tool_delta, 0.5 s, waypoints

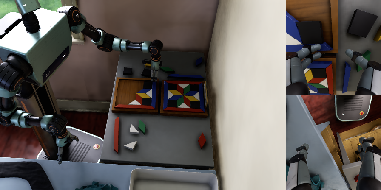R -406 1352 798, 0 100 0, 39 0 92, 126, tips 0 -75 146, 12 74 147, -12 74 147. L 65 1347 1325, 0 100 -2, 16 2 99, 60, tips 0 39 139, 12 -38 139, -12 -38 139. Base. Camera 1402, -1 75 66, 100 1 0

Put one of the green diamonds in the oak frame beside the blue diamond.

R500500500 L433618512497500519501t500500500i500500500m500500500 B500500500
